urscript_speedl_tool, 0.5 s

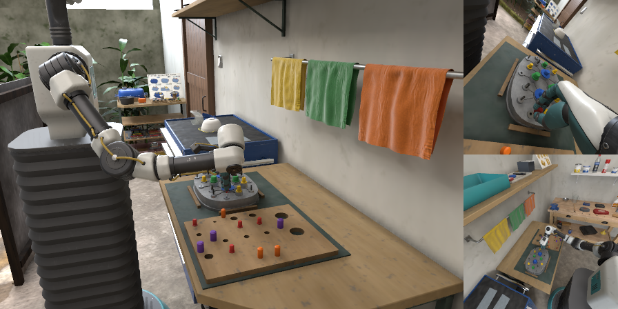R -27 444 1041, 2 100 6, -7 -6 100, 3, tips 15 38 124, 24 54 126, 6 57 125, -10 43 56, -22 42 51. Base. Camera 535, -1 31 95, 100 2 0

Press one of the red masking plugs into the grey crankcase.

speedl(in_tool([0.002, 0.003, 0.004, 0.00, 0.00, 0.00]), a=5)
rq_move(255)
set_thumb([0.000, 0.000, 0.000])
set_index([0.000, 0.000, 0.000])
set_middle([0.000, 0.000, 0.000])
set_ring([0.000, 0.000, 0.000])
set_little([0.000, 0.000, 0.000])
set_base([0.000, 0.000, 0.000])
